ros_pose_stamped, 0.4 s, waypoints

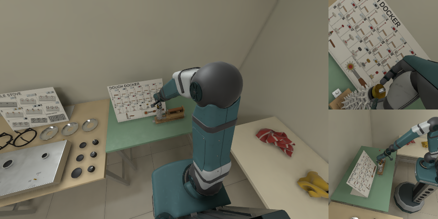R 550 108 187, 2 -5 -100, 96 26 1, 22, tips 14 21 124, 15 72 126, 6 44 70. Base. Head -10 50. Camera 16 160 778, 63 -11 -77, -17 -98 0
pose: {position: {x: 0.5505, y: 0.1077, z: 0.1865}, orientation: {x: 0.606, y: 0.795, z: -0.014, w: 0.026}}
gripper: {position: 0.0222}
thumb: {thumb_x: 0.0145, thumb_y: 0.0208, thumb_z: 0.1243}
index: {index_x: 0.0151, index_y: 0.0720, index_z: 0.1258}
middle: {middle_x: 0.0064, middle_y: 0.0440, middle_z: 0.0701}
base: {forward: 0.0000, left: 0.0000, turn_left: 0.000}
head: {pan: -0.174, tilt: 0.874}

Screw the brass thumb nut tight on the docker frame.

pose: {position: {x: 0.5475, y: 0.1109, z: 0.1852}, orientation: {x: 0.304, y: 0.899, z: -0.093, w: 0.302}}
gripper: {position: 0.0214}
thumb: {thumb_x: 0.0153, thumb_y: 0.0219, thumb_z: 0.1243}
index: {index_x: 0.0150, index_y: 0.0720, index_z: 0.1257}
middle: {middle_x: 0.0064, middle_y: 0.0438, middle_z: 0.0741}
